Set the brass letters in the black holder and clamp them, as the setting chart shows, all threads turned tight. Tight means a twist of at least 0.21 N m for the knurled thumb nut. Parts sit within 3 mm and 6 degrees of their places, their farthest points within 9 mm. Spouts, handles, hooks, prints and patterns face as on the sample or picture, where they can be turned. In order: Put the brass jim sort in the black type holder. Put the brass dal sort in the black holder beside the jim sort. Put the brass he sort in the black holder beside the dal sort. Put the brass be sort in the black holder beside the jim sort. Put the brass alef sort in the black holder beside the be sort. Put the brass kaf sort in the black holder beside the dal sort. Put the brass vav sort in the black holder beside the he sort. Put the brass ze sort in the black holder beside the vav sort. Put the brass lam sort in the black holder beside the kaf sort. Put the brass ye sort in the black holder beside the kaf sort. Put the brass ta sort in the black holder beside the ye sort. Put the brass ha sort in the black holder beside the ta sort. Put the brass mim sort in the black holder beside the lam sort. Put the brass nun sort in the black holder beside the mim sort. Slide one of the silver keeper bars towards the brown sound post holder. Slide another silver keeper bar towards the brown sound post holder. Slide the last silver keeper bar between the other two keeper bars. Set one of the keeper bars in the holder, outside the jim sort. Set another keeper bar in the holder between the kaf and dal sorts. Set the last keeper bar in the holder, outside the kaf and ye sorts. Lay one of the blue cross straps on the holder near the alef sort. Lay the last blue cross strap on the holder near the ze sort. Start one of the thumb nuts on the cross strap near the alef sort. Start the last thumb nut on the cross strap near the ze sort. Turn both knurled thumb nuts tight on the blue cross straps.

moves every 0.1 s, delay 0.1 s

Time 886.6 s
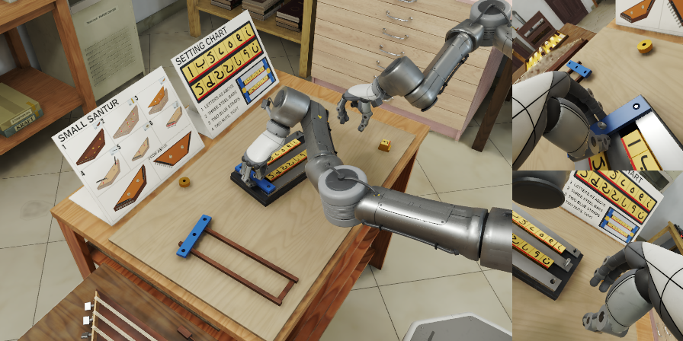C545 R569723522500600500432500573040t514523634i526579636m507579635r489543571e659663555 L499744488500600501572500570020t516467634i525431635m507431635r489454560e547691421

Lt500499500i500501500m500501500
L501498499t500501500i500499500m500499500
L501497499
L501493499t500500499i500499500m500499500
L501487498i500499500
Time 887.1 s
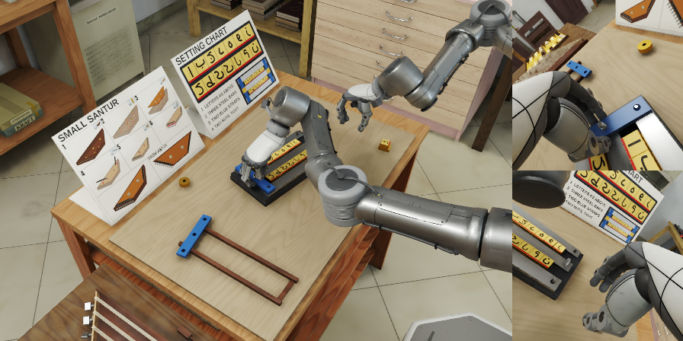C545 R569723522500600500432500573040t514523634i526579636m507579635r489543571e659663555 L499743488500600501572500570024t515469634i525429635m508429635r489454560e547691421

L500481497499501500500t499504500i500497500m500497500r500501501
L497476494499503500500t499507501i500493500m500493500r500502505
L491478487500508500500t499508501i500493500m500493500r500503507e487488483
L483487477500516500500r500502507e479492467
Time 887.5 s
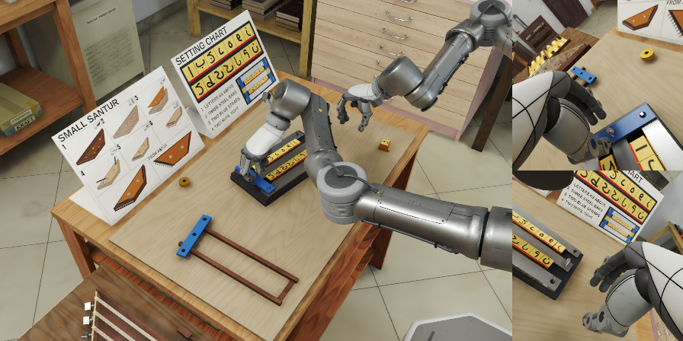C545 R569723522500600500432500573040t514523634i526579636m507579635r489543571e659663555 L498735487500600500574500567033t515473634i525424635m508424635r489456563e543687417

L473495467500523499500m499498500r500500506e475494451
L466499459500529499500r500500504
L462500455501532500500
L462500454501533500500r500500501
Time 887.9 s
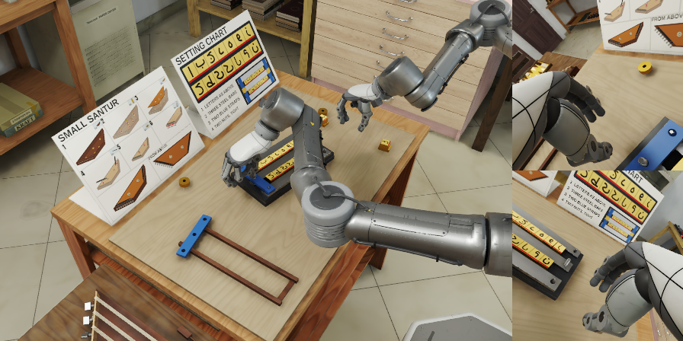C545 R568723522500600500432500573040t514523634i526579636m507579635r489543571e659663555 L485733473500600499594500535040t514477634i525421636m507421635r489457570e532684391

L461499454501534500500e489493434
L462498455501534500500e494490439
L464500457501532500500e498491448
L468502462501528500500
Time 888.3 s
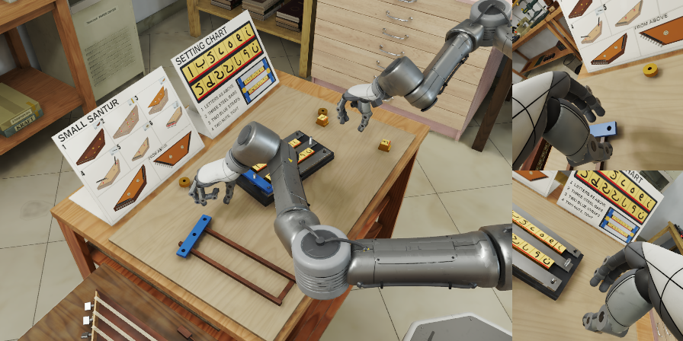C545 R568723522500600500432500573040t514523634i526579636m507579635r489543571e659663555 L469733454500600499599500486040t514477634i525421636m507421635r489457571e529680364

L476508472501521500500
L485514483501513500500
L494517492501506501500
L498513496
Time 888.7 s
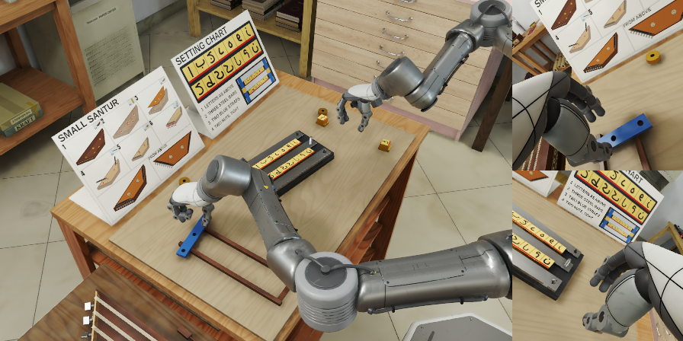C545 R568723522500600500432500573040t514523634i526579636m507579635r489543571e659663555 L459739443500600500591500459040t514477634i525421636m507421635r489457571e530682356

L501507499500500500500
hold
hold
L501499500
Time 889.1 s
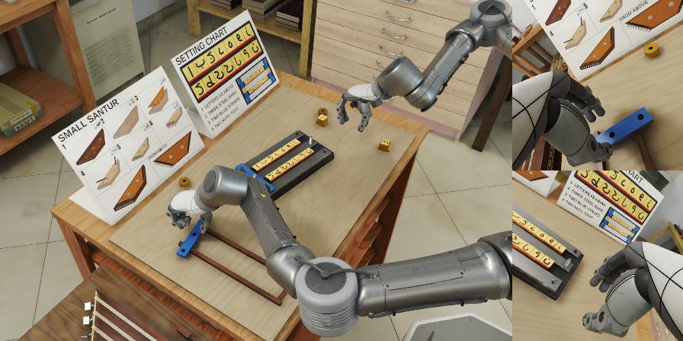C545 R568723522500600500432500573040t514523634i526579636m507579635r489543571e659663555 L459741443500600500591500459040t514477634i525421636m507421635r489457571e530683356

hold
L501502500t500498500i500501500m500501500
L501508501t501491499i500504500m500504499r500500499
L501514501t500498500i500502500m500502500r500500501
L502517501500501501500t500495499i500503499m500503499r500500501
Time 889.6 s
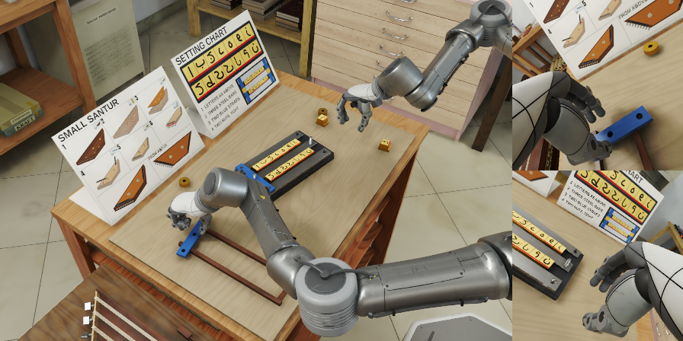C545 R568723522500600500432500573040t514523634i526579636m507579635r489543571e659663555 L459745443500600500591500459032t515472634i525424636m507424635r489457571e530685357

L502515501t501489497i500506498m500506498r500500498
L501510500t500498500i500503500m500502500r500500499
L501506499t500499501i500502501m500503501r500500501
Lt499502501i500498501m500499501r500500501
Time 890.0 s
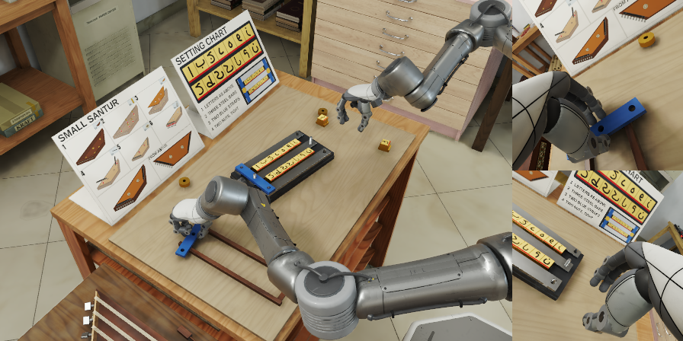C545 R568723522500600500432500573040t514523634i526579636m507579635r489543571e659663555 L459751443499600500591500458026t515469634i525427635m507427635r489457571e531688357

Lt501488497i499506499m500507498r500500498
Lt502476492i499512497m500512496r500500497
L501495500t502474490i499513496m500513495r500500497
L501489500t502475491i499513496m499513495r500500497
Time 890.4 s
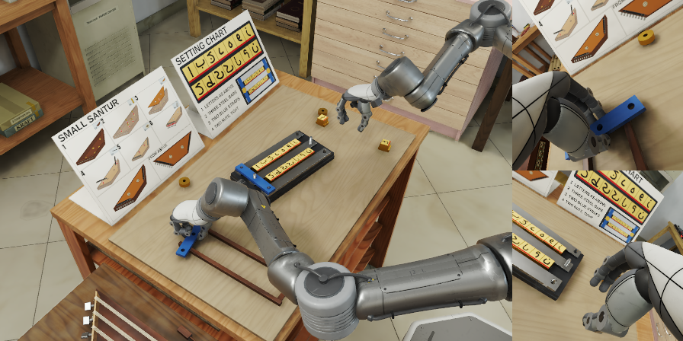C545 R568723522500600500432500573040t514523634i526579636m507579635r489543571e659663555 L459750443500600500591500458020t516465633i526429635m507429635r489457568e531688357

L503479502501501500500t502476491r500500497
L506469504500503500500t502476491r500500497e497482501
L512466511500507500500t502475490r500499497
L522470522500514500500t502475491r500499497
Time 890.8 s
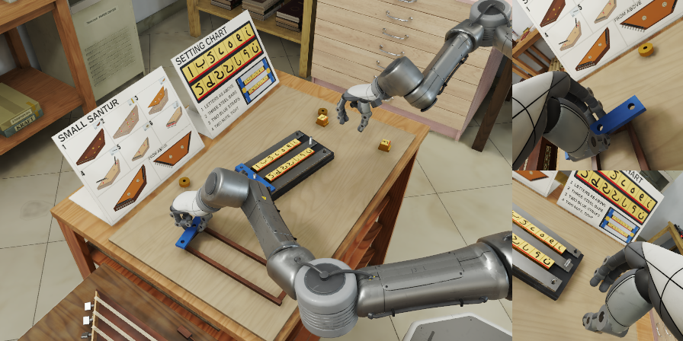C545 R568723522500600500432500573040t514523634i526579636m507579635r489543571e659663555 L461740446499600500589501454020t516466633i526429635m506429635r489456565e530682356

L532480532500521500500t502475491r500499497
L539490540500526500500t502475491r500499497
L543496544500529500500t502475490
L545498545500530499500t502475491r500499499e498498524
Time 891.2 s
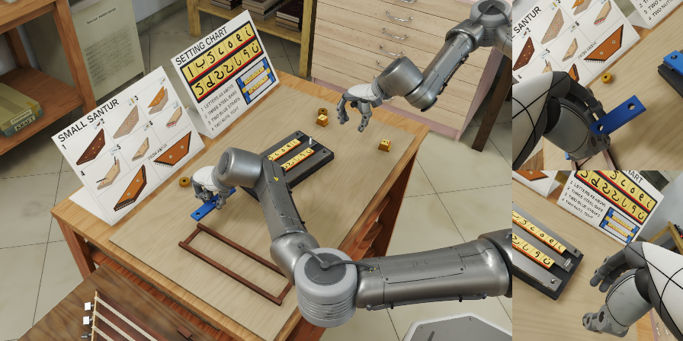C545 R568723522500600500432500573040t514523634i526579636m507579635r489543571e659663555 L477735462499600500566501425020t516466633i526429635m506429635r489455561e529680360

L545499546500531499500t502475491r500498499e498496530
L545498547501531500500t502475491
L545498546501531500500t502475491
L545499546500530499500t502475490
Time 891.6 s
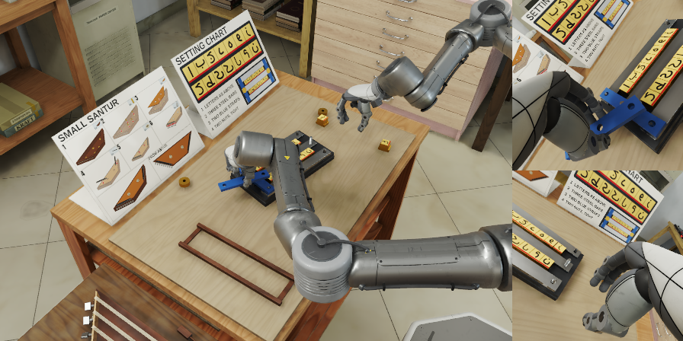C545 R568723522500600500432500573040t514523634i526579636m507579635r489543571e659663555 L498735484500600500520500402020t516466633i526429635m506429635r489453560e529679373

L545498546500530499500t502475490
L545498546500530500500t502475490
L545498545501531500500t502475491
L545498545501531500500t502476491
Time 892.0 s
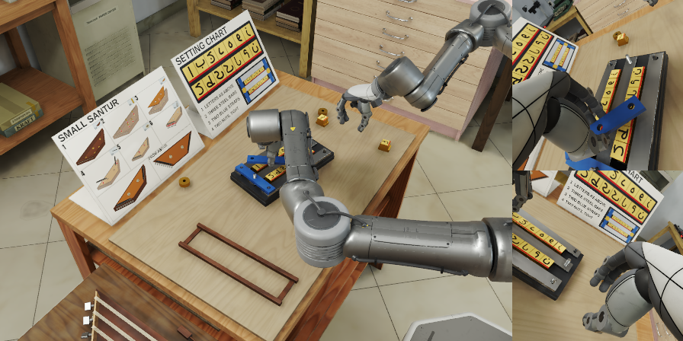C545 R568723522500600500432500573040t514523634i526579636m507579635r489543571e659663555 L515735502500600500480500402020t516465633i526429635m506429635r489453560e532680393

L544498545500530500500t502476491e524502564
L544498545500530500500t502475490e532499569
L541498541500528500500t502475490e538495569
L535499534500523501500t502475491
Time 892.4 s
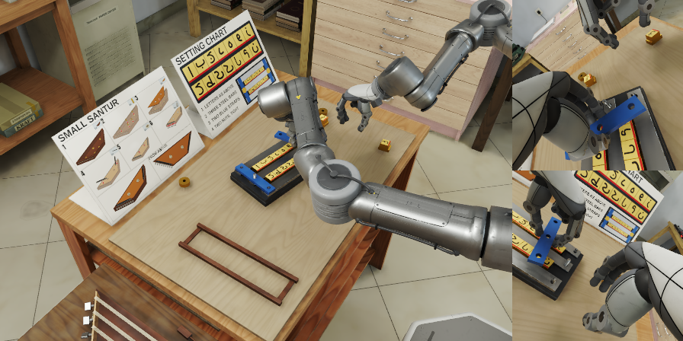C545 R569723522500600500432500573040t514523634i526579636m507579635r489543571e659663555 L533735521501600500440500420020t516466633i526429635m506429635r489453560e544680421

L525498524501517501500t502476491
L516499512501510500500t502476491
L507501503500504500500t502475491
L502504499t501475491
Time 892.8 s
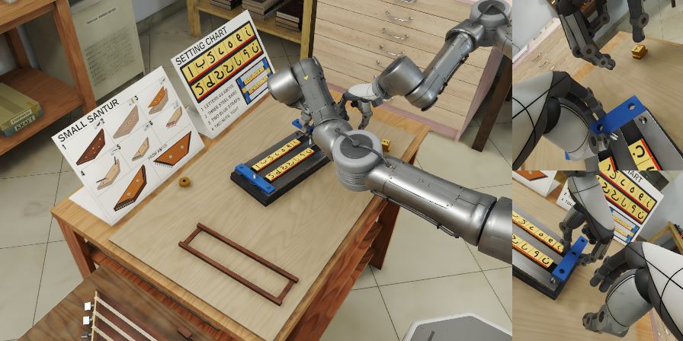C545 R569723522500600500432500573040t514523634i526579636m507579635r489543571e659663555 L540736529501600500427500432020t516466633i526429635m506429635r489453560e555678435

L501504498t501476491
Lt501475490
Lt501475490
Lt501475490
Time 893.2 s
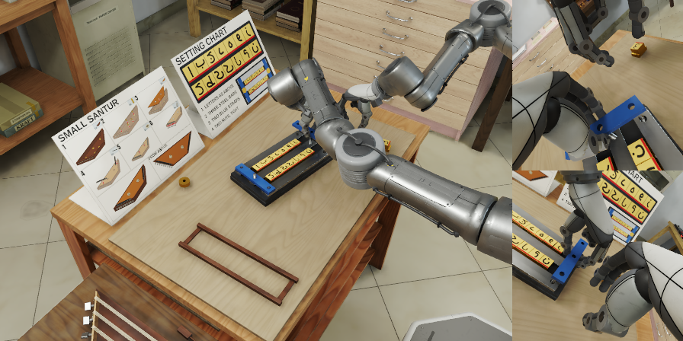C545 R569723522500600500432500573040t514523634i526579636m507579635r489543571e659663555 L541737529501600500427500432020t516466633i526429635m506429635r489453560e556679436

Lt501476491i498513496
Lt501476491m500513495
Lt501476491
L502498495t501476491
Lt501476491
Lt501476491
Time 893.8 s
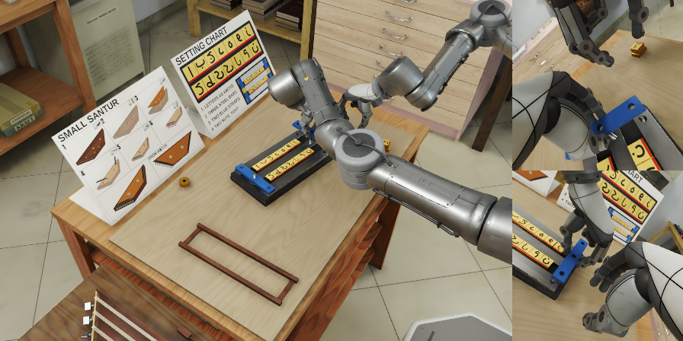C545 R569723522500600500432500573040t514523634i526579636m507579635r489543571e659663555 L541737529500600500427500432020t516466633i526429635m507429635r489453560e555679435

Lt501476491
Lt501476491
Lt501476491
L500499496501502500500t501476491
L499501495501503500500t501476491
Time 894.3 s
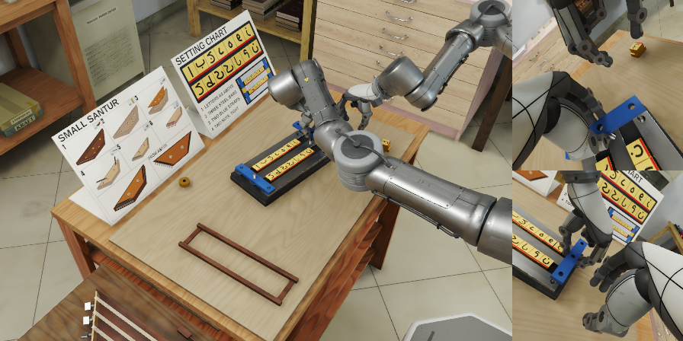C545 R569723522500600500432500573040t514523634i526579636m507579635r489543571e659663555 L540737529500600500426501433020t516466633i526429635m507429635r489453560e555679435

L500503496t501476491
L501503497t501476491
L502503497t501476491
L502503497t501476491
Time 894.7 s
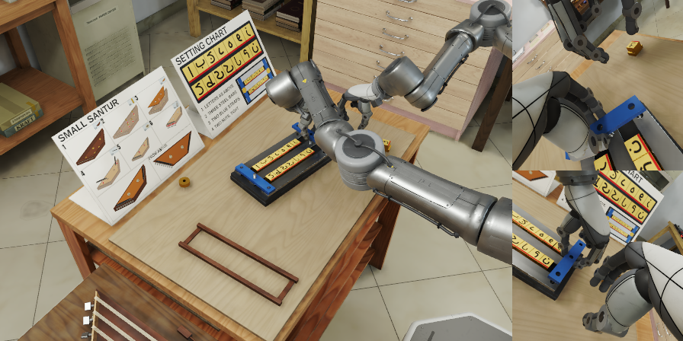C545 R569723522500600500432500573040t514523634i526579636m507579635r489543571e659663555 L540739529501600501425501434020t516466633i526429635m507429635r489453560e556680436

L501503497t501476491
L501504497t501476491
L502504497500500501500t501476491
L502504497t501476491
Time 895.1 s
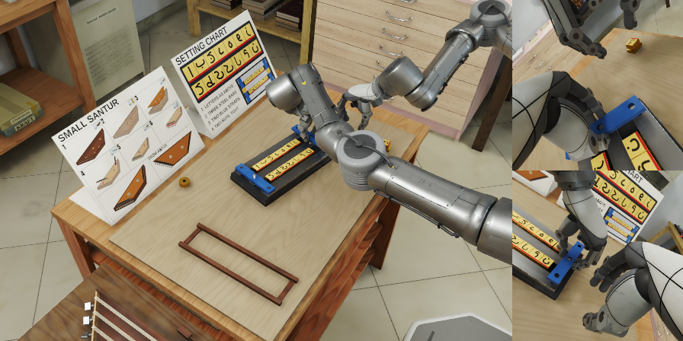C545 R569723522500600500432500573040t514523634i526579636m507579635r489543571e659663555 L540742529500600500425501434020t516466633i526429635m507429635r489453560e557681437

L502503496t501476491
L502503496t501476491
Lt501476491
Lt501476491
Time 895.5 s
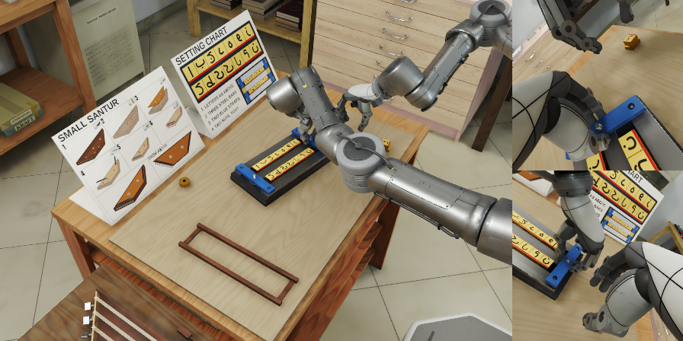C545 R569723522500600500432500573040t514523634i526579636m507579635r489543571e659663555 L540744528500600500425500434020t516466633i526429635m507429635r489453560e557683436

Lt501476491
Lt501476491
Lt501481494i499509498m499510497
Lt500494498i499503499m500503499
Lt500501500i500499500m500500499
L501497497m500499500
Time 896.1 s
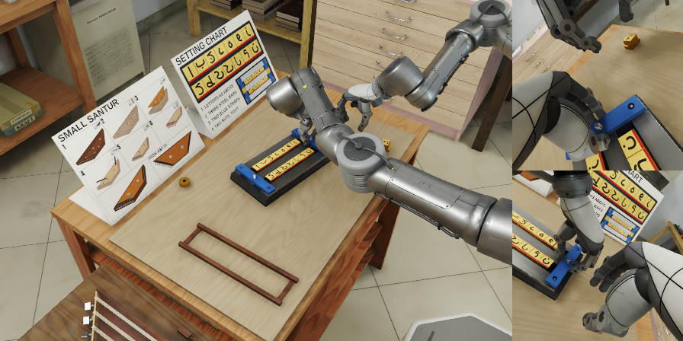C545 R569723522500600500432500573040t514523634i526579636m507579635r489543571e659663555 L540744528500600500425500434022t516467634i525428635m507428635r489453560e557683436

L501495497i500499500
L502490497t500500499m500499500
L502485497t500501500i500499500
L502477497500500499500t499504500r500502504
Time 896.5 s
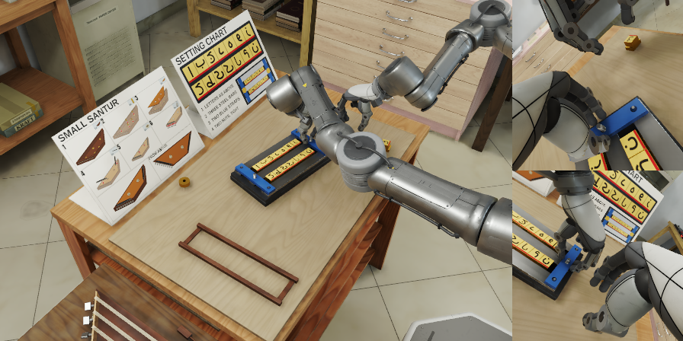C545 R569723522500600500432500573040t514523634i526579636m507579635r489543571e659663555 L540740529500600500425500434024t516467633i525427635m507427635r489453560e557681436

L501472496t499504501r500501505
L501476496500500500500r500501506e499485501
L502485497r500501506
L502493497t500501500r500501505
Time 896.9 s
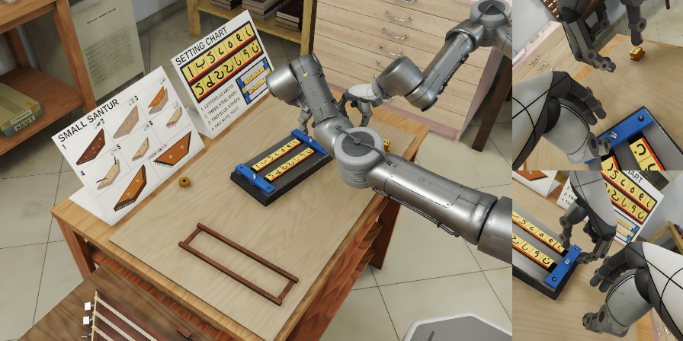C545 R569723522500600500432500573040t514523634i526579636m507579635r489543571e659663555 L540731528500600500425500434029t515471634i526427635m507427635r489455567e555676435

Lr500502504
L501498497
hold
Lr500500501
B506500500
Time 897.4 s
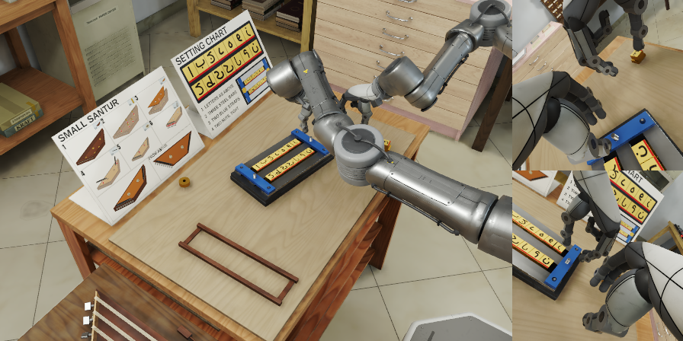C545 R569723522500600500432500573040t514523634i526579636m507579635r489543571e659663555 L540731528500600500425500434029t515472634i526427635m507427635r489457571e555675435

B517500500
B528500500
B535499500
B539499500
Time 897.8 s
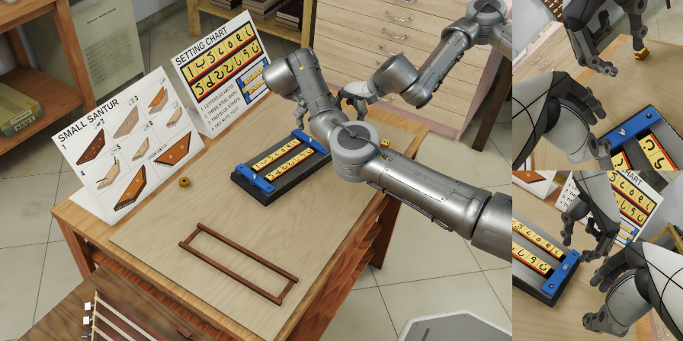C545 R562723527500600500432500573040t514523634i526579636m507579635r489543571e650663561 L533731533500600500425500434029t515472634i526427635m507427635r489456571e547675442

B539500499
B534500499
B525500500
L503497496 B514500500
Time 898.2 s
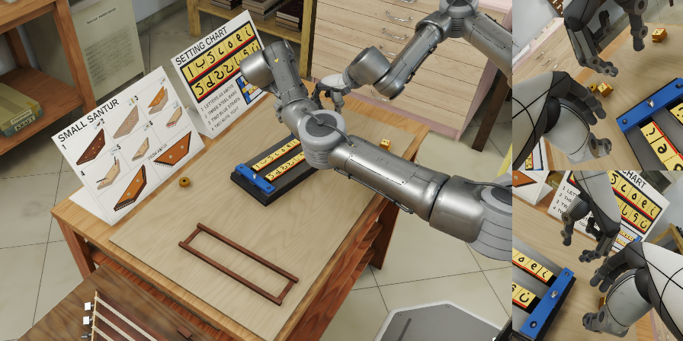C545 R548724537500600500432500573040t514523634i526579636m507579635r489543571e639663570 L519731543501600500425500434029t515472634i526427635m507427635r489456571e534675449

hold
hold
hold
hold
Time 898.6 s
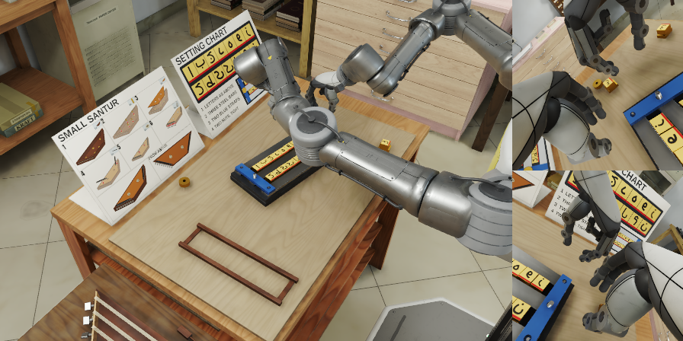C545 R548723538500600500432500573040t514523634i526579636m507579635r489543571e638663570 L519730544500600500425500434029t515472634i526427635m507427635r489456571e533675450

hold
hold
hold
hold
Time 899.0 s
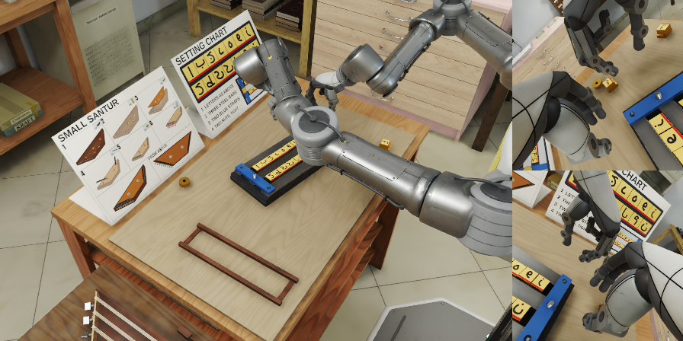C545 R547723538500600500432500573040t514523634i526579636m507579635r489543571e638663570 L519731544500600500425500434029t515472634i526427635m507427635r489456571e534675451

hold
hold
L497499495500498500500t499504500i500496500m500495500
L492499491500494500500t499508500i500492500m500492500
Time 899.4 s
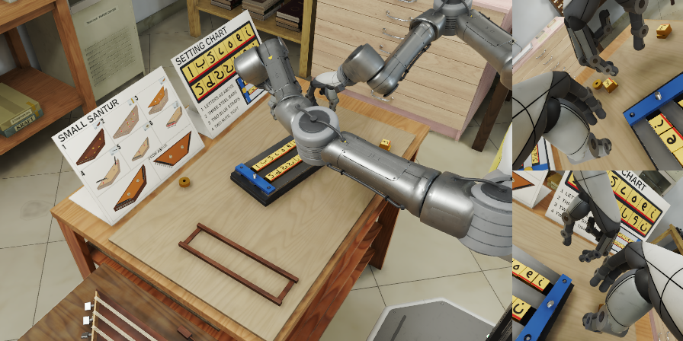C545 R548723538500600500432500573040t514523634i526579636m507579635r489543571e638663570 L519731544500600500425500434029t515472634i526427635m507427635r489456571e533675450

L482499483500487500500t499508500i500492500m500492500
L471500475500480500500
L461500468500474500500
L456501464501471500500e470502450
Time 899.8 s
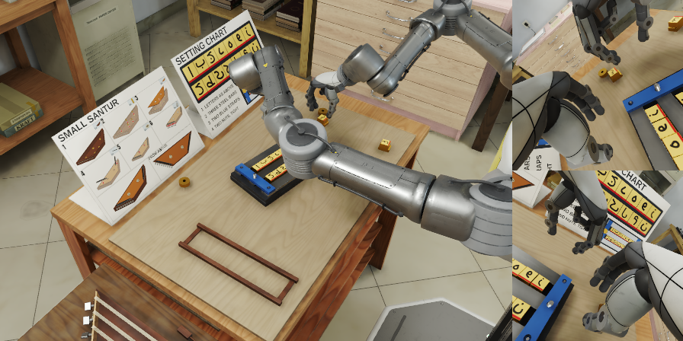C545 R547723538500600500432500573040t514523634i526579636m507579635r489543571e638663570 L509731536500600499442499418046t514480634i526418635m507418635r489456571e521678433

L454501463501469500500e475498450
L453501463500468500500
L452501463500468500500
L452501463500468500500
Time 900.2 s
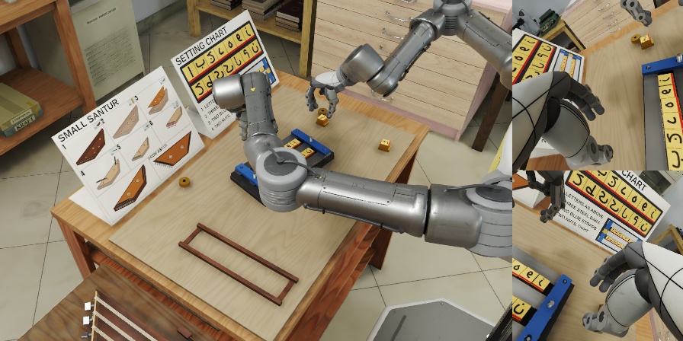C545 R548723538500600500432500573040t514523634i526579636m507579635r489543571e638663570 L488732521500600499486500401047t513481634i526418635m507418635r489456571e511677412

L453501464500468500500
L453501464500468501500e494497476
L453500464500469501500e496498480
L455501465500470500500e498501485
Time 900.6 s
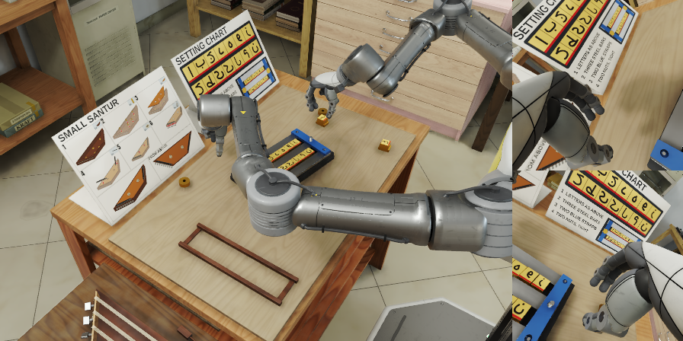C545 R547723538500600500432500573040t514523634i526579636m507579635r489543571e638663570 L467733505500600500533499406047t513481634i526418635m507418635r489456571e508675399

L459505469500472500500e500505491
L466509474500477501500e500507497
L478515483500484501500
L489519491500491501500
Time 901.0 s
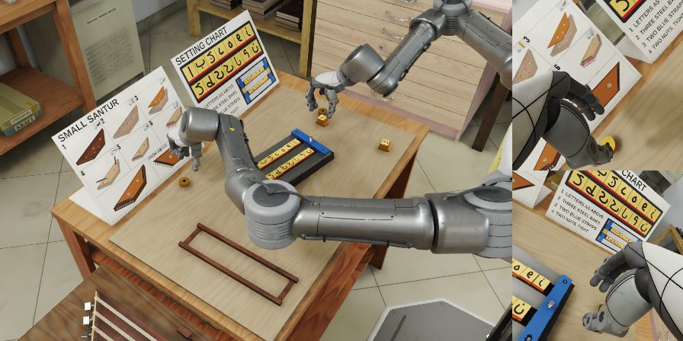C545 R547723538500600500432500573040t514523634i526579636m507579635r489543571e638663570 L450736493500600500565500424047t513481634i526418635m507418635r489456571e508677395

L496517496
L500511499
L502505500
L502501499
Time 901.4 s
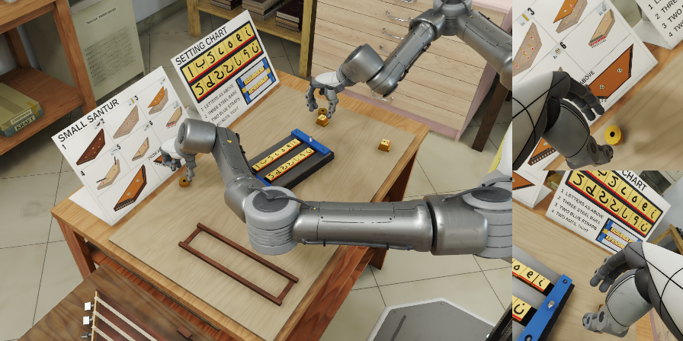C545 R547723538500600500432500573040t514523634i526579636m507579635r489543571e638663570 L448742492500600500569500428047t513481634i526418635m507418635r489456571e508681395

L501499499500499500500
hold
hold
hold
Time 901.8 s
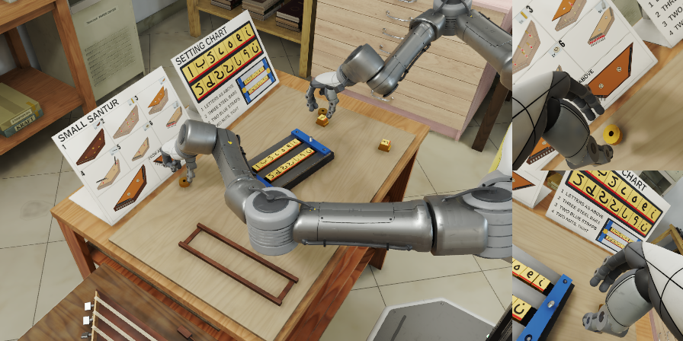C545 R547723538500600500432500573040t514523634i526579636m507579635r489543571e638663570 L448742492500600500570500428047t513481634i526418635m507418635r489456571e508681395

hold
L502499500
L502499501
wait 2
L501499500
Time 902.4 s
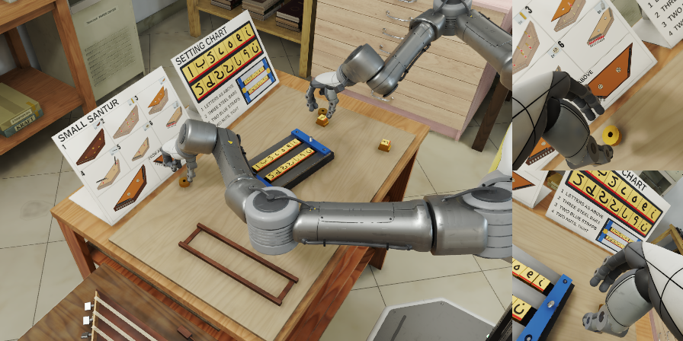C545 R547723538500600500432500573040t514523634i526579636m507579635r489543571e638663570 L448743492500600500570500428047t513481634i526418635m507418635r489456571e508681396

hold
L501501500t500497500i500502500m500502500
L501507499t500496500i500501500m500501500
L501513499t500499500m500500501
L501516500t500499500m500500501
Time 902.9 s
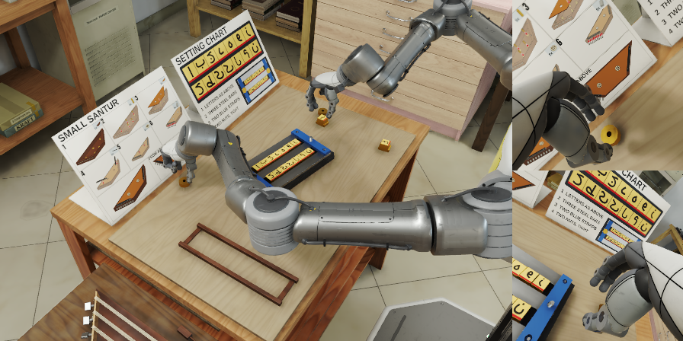C545 R547723538500600500432500573040t514523634i526579636m507579635r489543571e638663570 L448747492500600500570500428043t514478634i526419635m507418635r489456571e509683396

L501515501500501500500t500493499i500504500m500504499r500500498
L501511500t500498500i500502500m500503499r500501500
L501507499t501497500i500504500m500505500r500500501
Lt500498501i500504501m500504501r500500501
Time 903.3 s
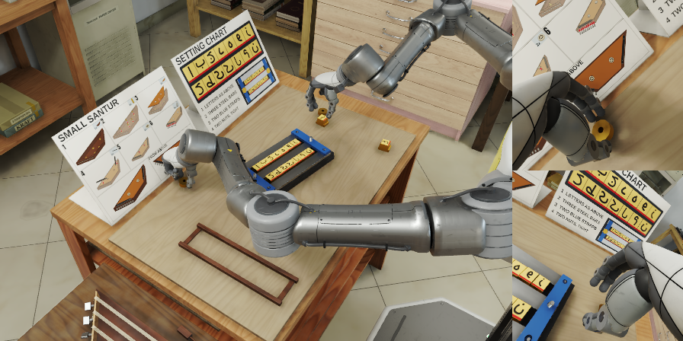C545 R547723538500600500432500573040t514523634i526579636m507579635r489543571e638663570 L448751493500600500569500428037t514475634i526422635m507422635r489457571e509686398

Li500504500m500504500
Lt501497500i500505500m500505500
Lt501495500i500506500m500505500
Lt501495500i500505500m500505500
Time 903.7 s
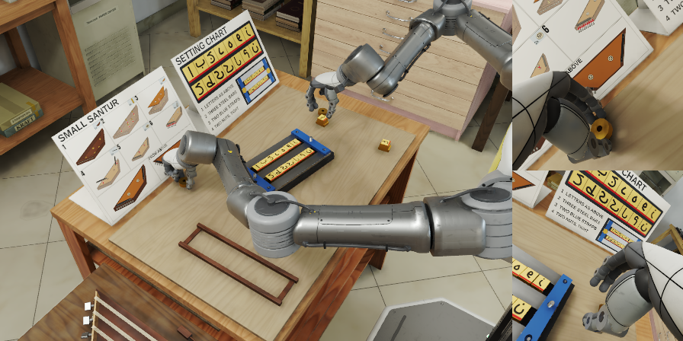C545 R547723538500600500432500573040t514523634i526579636m507579635r489543571e638663570 L448752493500600500569500428028t515472634i526428636m507428635r489457571e509686398

Lt500501500m500501500
Lt501492498i499504499m500503499r500500499
Lt502483495i499507498m500507497r500500497
Lt502477493i499510497m499510496r500500497
